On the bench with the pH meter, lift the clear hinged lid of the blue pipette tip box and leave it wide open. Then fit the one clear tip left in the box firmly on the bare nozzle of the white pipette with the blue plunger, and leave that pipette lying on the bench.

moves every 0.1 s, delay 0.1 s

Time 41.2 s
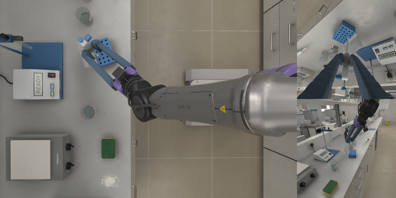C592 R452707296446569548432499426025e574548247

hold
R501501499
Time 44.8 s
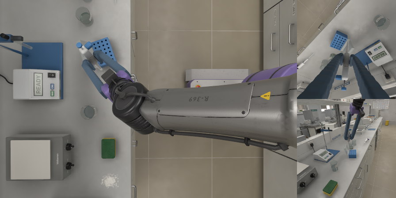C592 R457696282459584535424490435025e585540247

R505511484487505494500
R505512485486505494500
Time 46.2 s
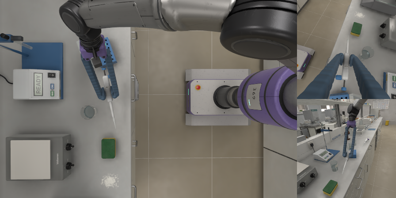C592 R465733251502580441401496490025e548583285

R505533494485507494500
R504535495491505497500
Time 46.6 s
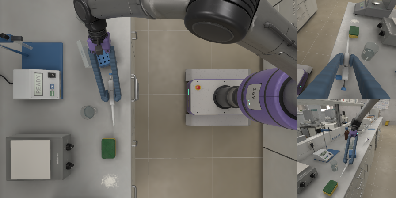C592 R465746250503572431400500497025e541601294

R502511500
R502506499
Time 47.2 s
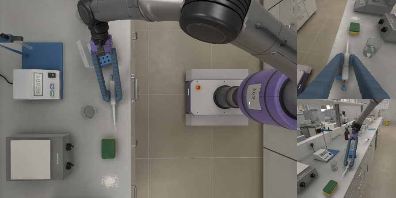C592 R465750250503572431400500497025e540603294

R501499500500500501537
hold
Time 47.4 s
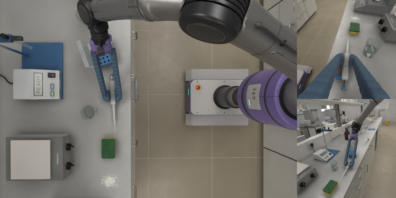C592 R465750250502572431400500497027e540603294

hold
R501498500
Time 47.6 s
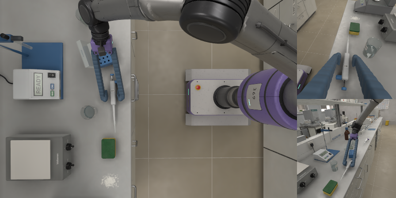C592 R466750250502572431400500497062e540603294

R501497500
R501494500
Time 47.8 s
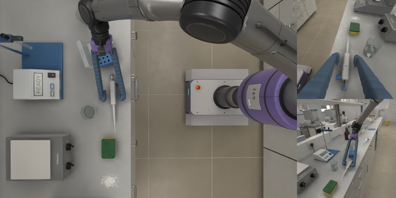C592 R466750250502572431400500497062e540603294

R501489500
R502480500
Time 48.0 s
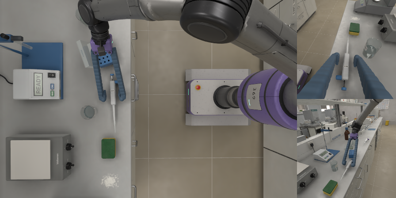C592 R466748250502572431400500497062e541602294

R503471501
R506462504
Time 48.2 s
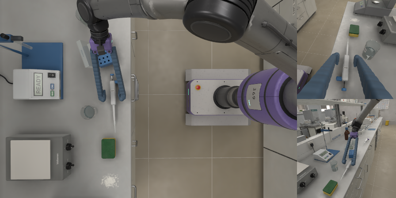C592 R466743250502572431400499497062e543597293

R509457507
R513455510
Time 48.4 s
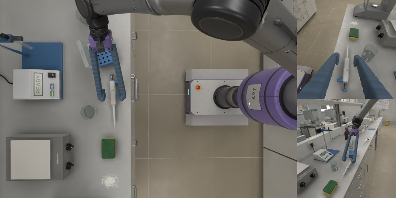C592 R468734251501573431400499497062e547591293

R516457511500499499500
R516463511
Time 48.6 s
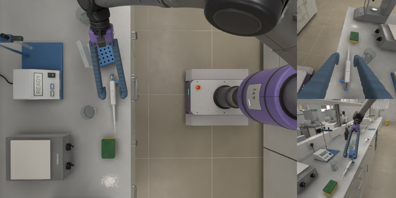C592 R471724254501573432400499497062e551584294

R513471510
R510481507
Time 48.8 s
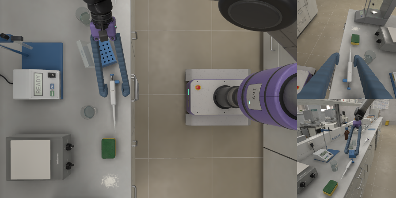C592 R474718256502573432400499497062e554579294

R506489504
R504494501
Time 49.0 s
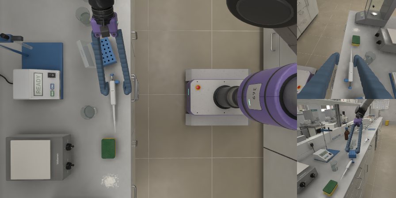C592 R475716257502573432400500497062e556578294

hold
R501498500
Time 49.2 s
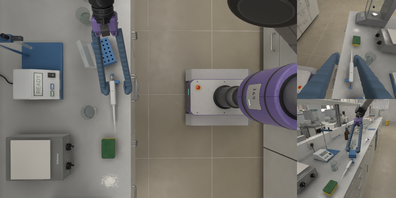C592 R475715257502573431400500496062e556578294

hold
hold
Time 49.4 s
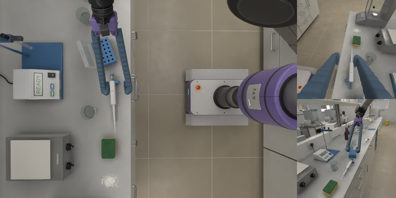C592 R475715257503573431400500496062e555578295

hold
hold
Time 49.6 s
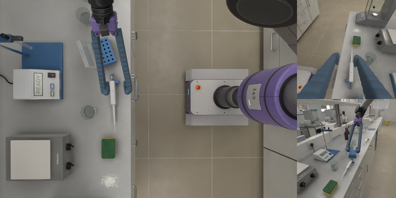C592 R475715257503573431400500496062e555578295

hold
hold
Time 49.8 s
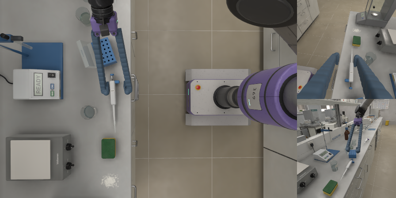C592 R475715257503573431400500496062e555578295

hold
hold
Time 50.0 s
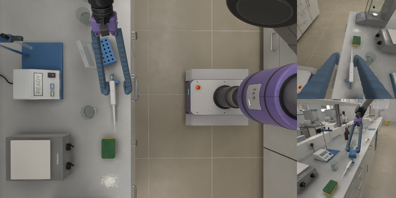C592 R475715257503573431400500496062e555578295

hold
hold
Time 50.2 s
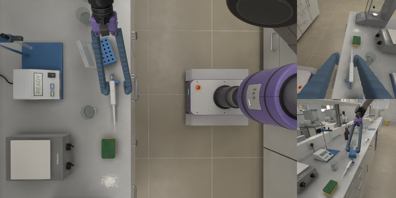C592 R475715257503573431400500496062e555578295

done
